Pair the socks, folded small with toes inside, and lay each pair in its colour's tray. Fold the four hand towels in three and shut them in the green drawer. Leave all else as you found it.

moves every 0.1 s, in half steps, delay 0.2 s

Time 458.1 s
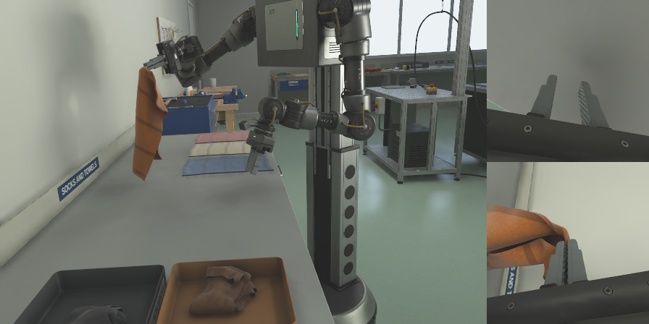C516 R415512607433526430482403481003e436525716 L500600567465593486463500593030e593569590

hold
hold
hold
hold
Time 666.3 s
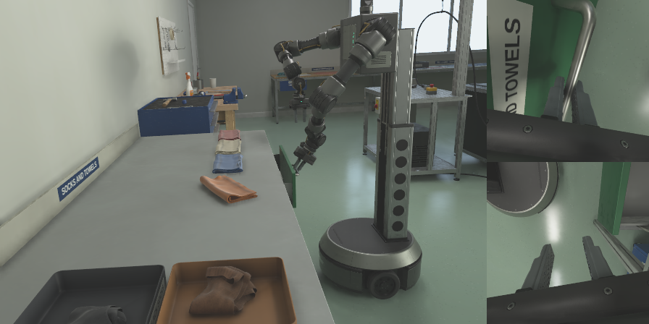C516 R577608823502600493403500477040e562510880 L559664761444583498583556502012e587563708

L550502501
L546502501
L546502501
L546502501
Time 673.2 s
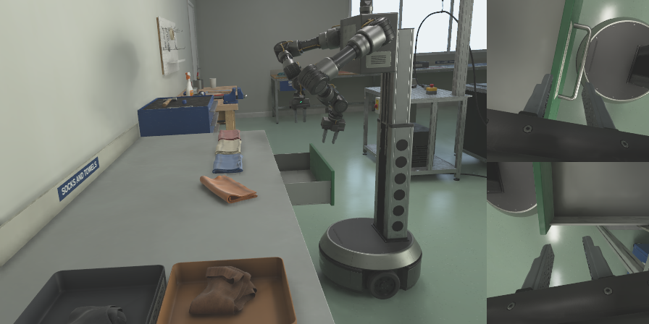C516 R578608823502600493403500477040e562510880 L603624755483594529598517502041e573538685

L426456486488498488500
L420458490488498488500
L416458490490500488500
L414458490490500486500e484428500
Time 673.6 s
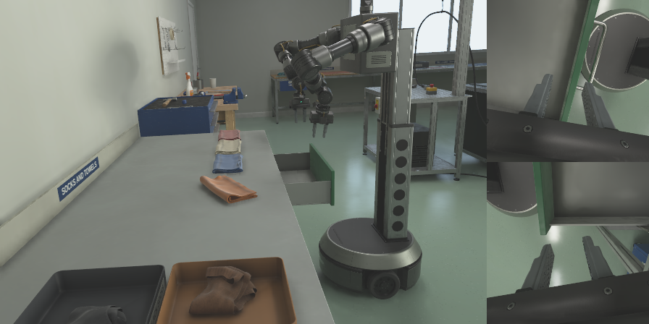C516 R578608823502600493403500477040e562510880 L591615751491597522600509502041e565522687

L424464490492498488500e488440504
L456480495e492462504
L486494500e498488504
Le500500502
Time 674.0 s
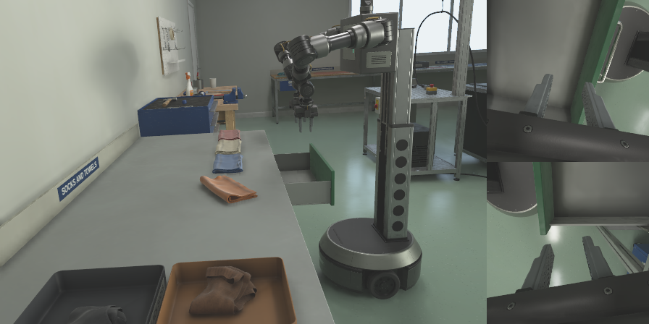C516 R578608823502600493403500477040e562510880 L573606749500599515600499503041e562507687

hold
hold
hold
B502500504
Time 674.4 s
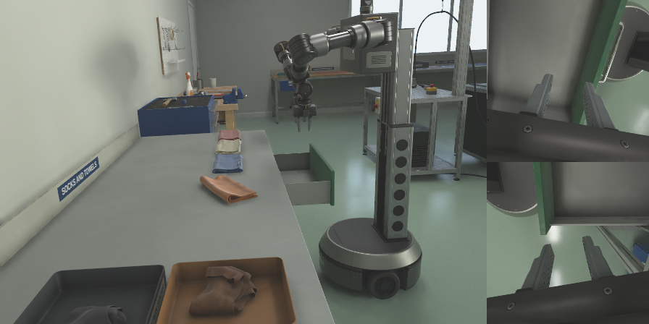C516 R578608823502600493403500477040e562510880 L572606749500599515600499503041e561506687

B508500516
B518501533
B526501546
R493502491 L493504491 B530501549
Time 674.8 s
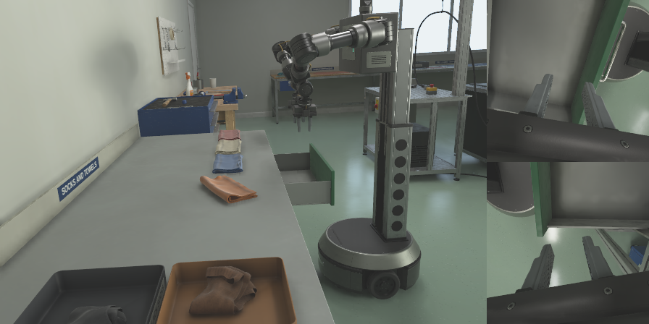C516 R574608820502600493404500473040e559510877 L572606746499599514600500507041e562506685

B528501546
B522501538
B511500520
L509496506 B508500504
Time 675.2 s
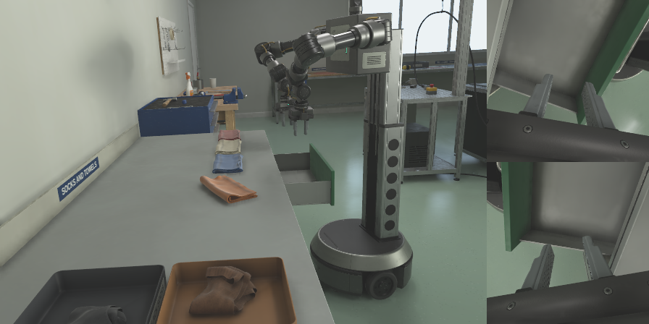C516 R556609802503600494409501459040e533510858 L564607729498599515598499522041e566506668

R506498508 L506496508 B517500493
B532499484
B544499474
B551498470
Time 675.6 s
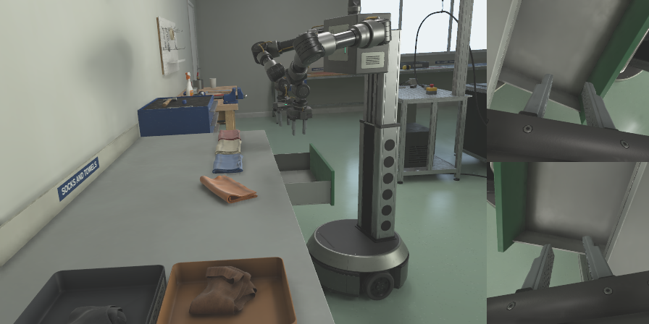C516 R552608802502600493409499458040e525510854 L561605728497599514598500522041e562506665

L492504500 B551498471
B544499475
B531499482
B515499490
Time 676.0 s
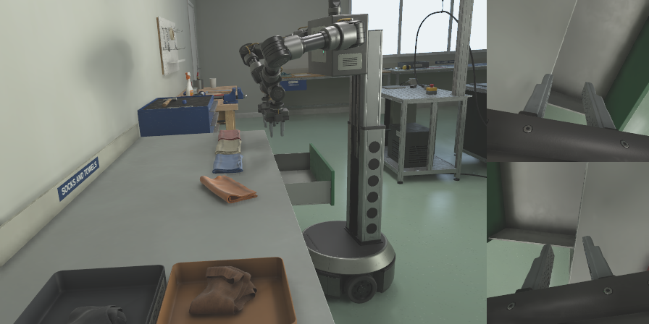C516 R531609805503600494406501466040e512510859 L533607731499599515599499514041e534506668

hold
hold
L504498498
hold
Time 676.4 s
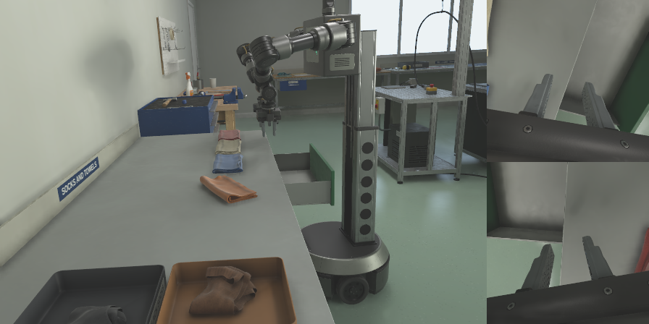C516 R527608807502600493405500469040e507510863 L527606734499599515599499511041e522506671

hold
hold
hold
hold
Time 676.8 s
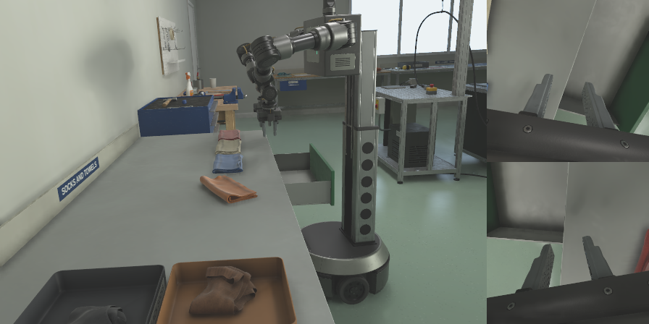C516 R526609807503600493405500468040e506510862 L527606733499599515599499512041e522506670

R468500478502506502500 L468500498498502502500 B500500500
R434500458502512502500 L434502498496504502500
R417502448502516502500 L415504500494506501500
R421502451502516502503 L419504501494506501500
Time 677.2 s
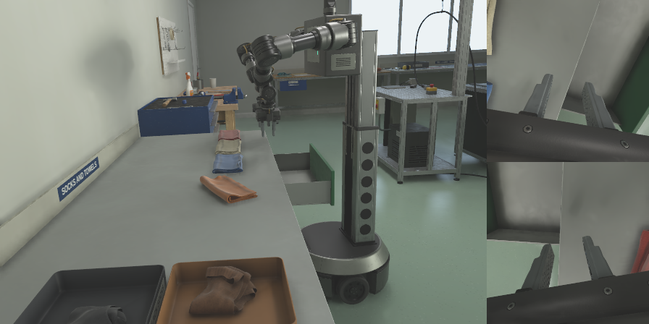C516 R523608804501600494404499471040e506510861 L524606733498599514599500511041e522506670

R429502455502514504500 L427504502494504503500
R434502460502514504500e489494452 L433506504494504503503e490492535
R438504463502516504500 L435508505494504503500e487496543
R440506463502516504500 L437510505494506503500e489500541
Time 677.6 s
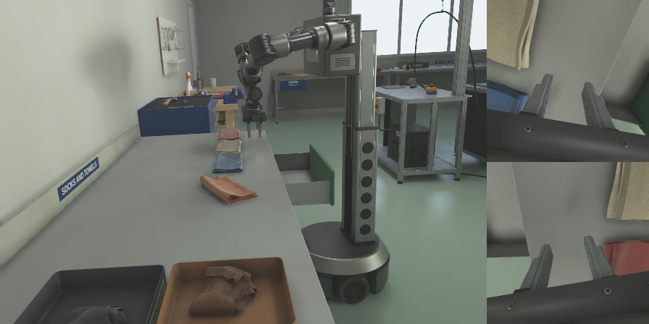C516 R507609795499600495402498481043e503509852 L508607733498600509600501507041e520504676

R442508465502514504500 L441512505494506503500e491506539
R443508469502514504500 L445514508494506503500e491506545
R449510474502516504503 L449516508493504505500e493508545
R453514474502514504500 L452520511493504505500e494512548
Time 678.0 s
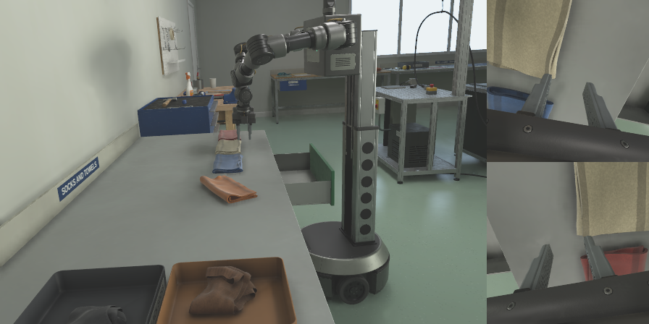C516 R495610787497600497400496492043e502509842 L495609734497600505600503503044e518504684

R458530477504508502500 L456536513494502503500
R464546482504504500500 L462548514
R477536491 L477534509498500500500
R490514497 L492514503
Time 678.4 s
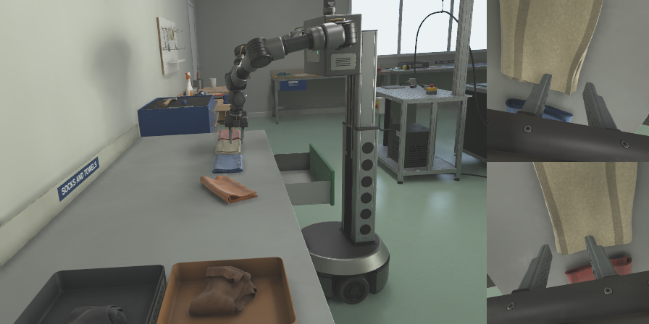C516 R486615782495600499400495500046e502511834 L485615737495600501600505500044e517507694

hold
R502498500
hold
hold
